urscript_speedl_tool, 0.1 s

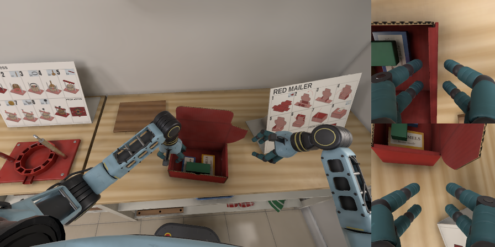R 274 548 286, -47 83 30, 13 -27 95, 36, tips 19 -26 131, 19 26 131, -19 27 131, -19 -27 131. L -55 631 292, 1 100 -1, -99 1 14, 29, tips 19 23 131, 19 -23 131, -19 -23 131, -19 23 131. Base. Head 6 54. Camera 688, 0 81 59, 100 0 0

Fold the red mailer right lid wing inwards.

speedl(in_tool([0.000, 0.000, 0.000, 0.00, 0.00, 0.00]), a=5) # right
rq_move(172) # right
set_thumb([0.000, 0.000, 0.000]) # right
set_index([0.000, 0.000, 0.000]) # right
set_middle([0.000, 0.000, 0.000]) # right
set_ring([0.000, 0.000, 0.000]) # right
speedl(in_tool([0.000, 0.000, 0.000, 0.01, -0.04, -0.03]), a=5) # left
rq_move(187) # left
set_thumb([0.000, 0.000, 0.000]) # left
set_index([0.000, 0.000, 0.000]) # left
set_middle([0.000, 0.000, 0.000]) # left
set_ring([0.000, 0.000, 0.000]) # left
set_base([0.000, 0.000, 0.00])
set_head([0.00, 0.00])
